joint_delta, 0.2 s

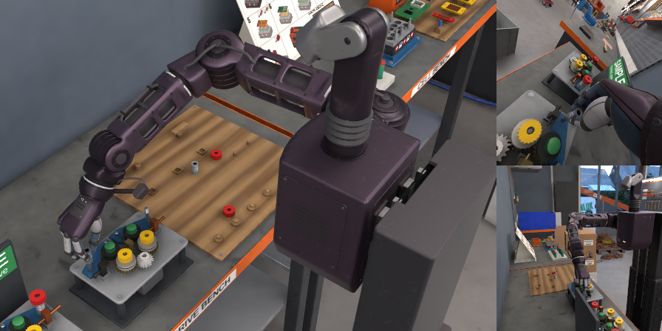R joints 95 0 -116 83 110 -29 -16, 441 193 1010, 0 0 -100, 4 100 0, 6, tips 12 29 105, 20 46 106, 6 48 105, -8 36 48, -18 35 44. Torso joints 765. Base. Camera -275 717 1990, 42 -61 -67, -81 -59 3

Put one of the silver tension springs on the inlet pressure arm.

R492499497496495504499494t499506499i499497499m499495498r500500499l500500500
